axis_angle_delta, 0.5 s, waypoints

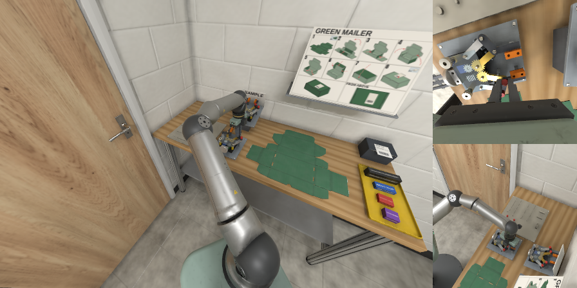R 589 -242 67, -9 -5 -99, 51 -86 0, 13. Base. Head -21 44. Camera 9 121 627, 67 -26 -69, -36 -93 0

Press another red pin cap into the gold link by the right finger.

position: 0.0 0.0 0.4; rotation: 0.57 0.82 -0.01 0.2; gripper: 0.0
head: 0.1 -0.1
